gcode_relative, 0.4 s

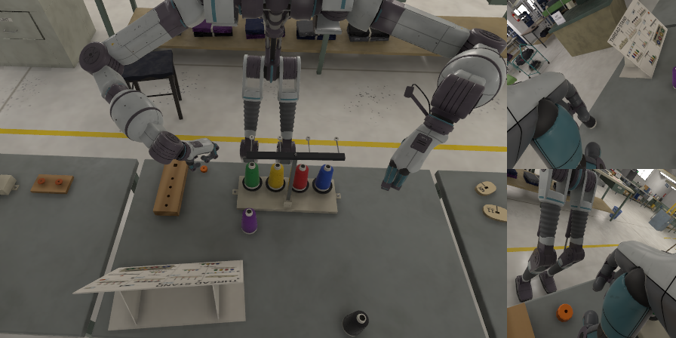R 437 -251 835, -5 6 -100, -64 77 8, 21, tips 24 29 133, 26 85 135, 8 54 93. L 682 323 1128, 1 -1 -100, -82 58 -1, 23, tips 24 -28 134, 25 -88 135, 9 -54 93. Base. Camera 1183 -31 1850, -58 -2 -81, -5 100 0

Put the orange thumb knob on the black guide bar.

T1 G91 G1 X-0.9 Y-1.3 Z-4.9 A0.0 B0.0 C0.0 S18.6
T1 M100 (thumb) -0.4 1.8 0.7
T1 M100 (index) -1.0 0.0 -0.2
T1 M100 (middle) 0.1 0.5 0.4
T2 G91 G1 X0.0 Y0.0 Z0.0 A0.0 B0.0 C0.0 S23.1
